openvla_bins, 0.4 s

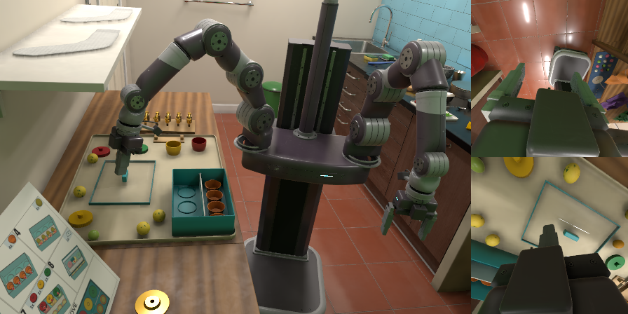R -337 39 1064, -28 89 36, -69 -45 57, 0. L 473 210 1022, -8 86 50, -99 -13 7, 94. Base. Camera 681, 8 -86 -50

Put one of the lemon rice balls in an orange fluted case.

71 133 120 112 170 154 12 128 128 128 128 128 128 255 128 128 128
